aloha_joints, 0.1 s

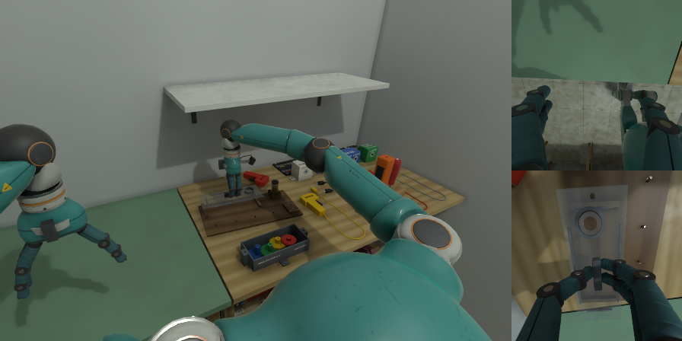R joints 133 35 -92 43 -72 90 43, 681 -80 75, 1 0 -100, -99 12 -1, 6, tips 0 -11 145, 12 12 146, -12 12 146. L joints 155 112 -86 121 -60 112 -43, 361 362 221, 0 0 -100, 0 -100 0, 126, tips 0 75 145, 12 -74 147, -12 -74 147. Torso joints 291. Base. Camera -94 239 617, 78 -41 -48, -46 -89 2
[2.708, 1.950, -1.506, 2.109, -1.040, 1.959, -0.759, 1.00, 0.000, 0.075, 0.145, 0.012, -0.074, 0.147, -0.012, -0.074, 0.147, 2.322, 0.602, -1.597, 0.751, -1.265, 1.567, 0.757, 0.05, 0.000, -0.011, 0.145, 0.012, 0.012, 0.146, -0.012, 0.012, 0.146, 0.291, 0.000, 0.000, 0.000]

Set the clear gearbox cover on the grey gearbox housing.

[2.709, 1.950, -1.505, 2.110, -1.040, 1.959, -0.758, 1.00, 0.000, 0.075, 0.145, 0.012, -0.074, 0.147, -0.012, -0.074, 0.147, 2.334, 0.728, -1.592, 1.018, -1.263, 1.538, 0.882, 0.00, 0.000, 0.008, 0.135, 0.012, -0.003, 0.139, -0.012, -0.003, 0.140, 0.291, 0.000, 0.000, 0.000]
